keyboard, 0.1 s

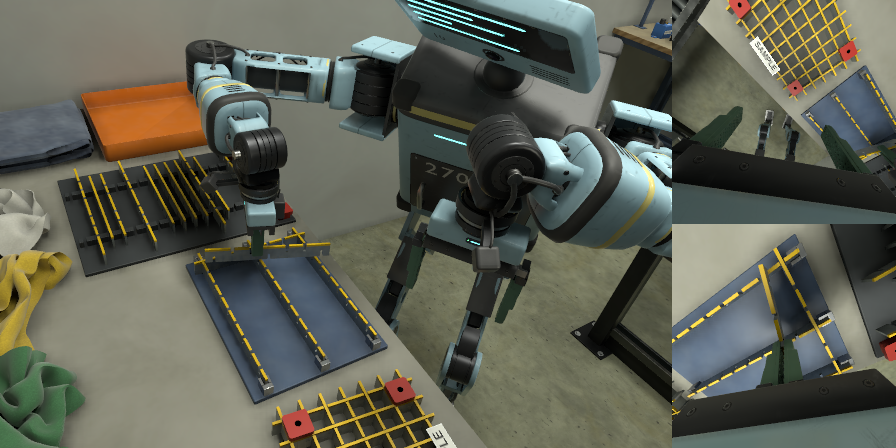R -82 647 746, -1 100 -1, -21 0 98, 3. L 207 472 483, 0 100 0, -91 0 42, 110. Base. Camera 730, 6 61 79, 99 -10 0

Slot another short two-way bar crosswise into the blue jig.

R> d7 s17 q4 x3
